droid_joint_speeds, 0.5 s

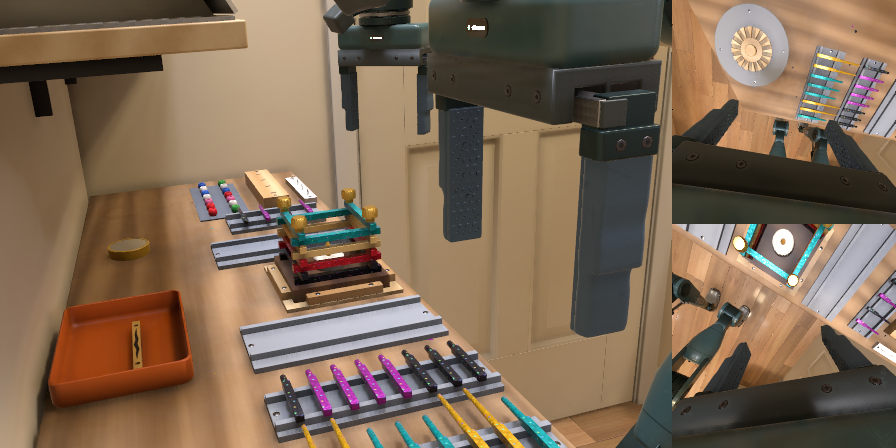R joints 100 71 -93 114 -85 94 -2, 403 -327 171, 1 0 -100, 70 -71 0, 90. L joints 111 36 -110 81 -72 86 -138, 533 207 201, 0 0 -100, 0 -100 0, 110. Torso joints 366. Base. Camera 695 470 322, -25 -91 -32, -96 28 -6

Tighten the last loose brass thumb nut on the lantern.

[0.09, 0.13, -0.03, 0.14, 0.05, 0.06, -1.43, 0.18, 0.00, 0.00, 0.00, 0.00, 0.00, 0.00, 0.00, 0.00, 0.000, 0.000, 0.000, 0.000]
